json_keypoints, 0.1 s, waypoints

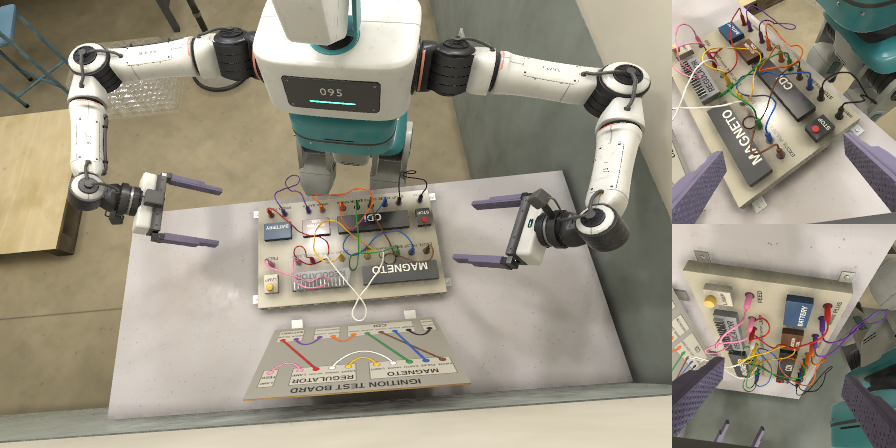R 389 -262 218, -16 74 -65, -98 -22 0, 125. L 346 330 215, -17 -64 -75, -97 26 0, 125. Base. Camera 666 150 1017, -34 -14 -93, -16 98 -9
{"right": {"points": [408.4, -350.9, 296.0, 459.9, -246.6, 217.7, 318.0, -277.8, 217.5]}, "left": {"points": [366.9, 406.5, 305.5, 276.1, 349.0, 215.2, 416.4, 311.3, 215.1]}, "base": [0.0, 0.0, 0.000]}

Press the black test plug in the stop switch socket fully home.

{"right": {"points": [411.4, -354.9, 295.6, 460.8, -250.2, 216.4, 319.5, -283.9, 216.9]}, "left": {"points": [367.1, 405.9, 305.1, 276.2, 348.5, 215.0, 416.5, 310.7, 214.7]}, "base": [0.1, 0.1, 0.000]}
